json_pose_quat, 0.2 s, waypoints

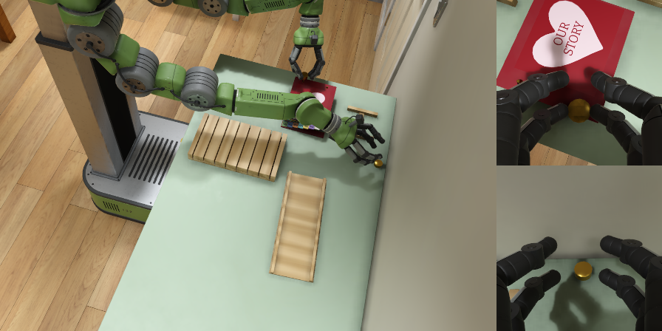R 854 -104 63, 91 -1 -42, -1 -100 0, 40, tips 19 -28 147, 18 28 147, -18 28 147, -18 -28 147. L 594 104 88, 17 -53 -83, -95 -31 0, 20, tips 18 18 147, 18 -18 146, -18 -18 147, -18 19 147. Base. Camera 627 -961 1219, -9 51 -85, 96 26 6
{"right": {"position": [0.854, -0.104, 0.063], "rotation": [0.006, 0.843, -0.005, 0.537], "gripper": 0.040, "thumb": [0.019, -0.028, 0.147], "index": [0.018, 0.028, 0.147], "middle": [-0.018, 0.028, 0.147], "ring": [-0.018, -0.028, 0.147]}, "left": {"position": [0.594, 0.104, 0.088], "rotation": [0.173, 0.773, -0.563, 0.234], "gripper": 0.020, "thumb": [0.018, 0.018, 0.147], "index": [0.018, -0.018, 0.146], "middle": [-0.018, -0.018, 0.147], "ring": [-0.018, 0.019, 0.147]}, "base": [0.000, 0.000, 0.000]}

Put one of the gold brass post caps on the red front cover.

{"left": {"position": [0.596, 0.096, 0.085], "rotation": [0.172, 0.774, -0.563, 0.234], "gripper": 0.019, "middle": [-0.018, -0.011, 0.145], "ring": [-0.018, 0.012, 0.145]}}
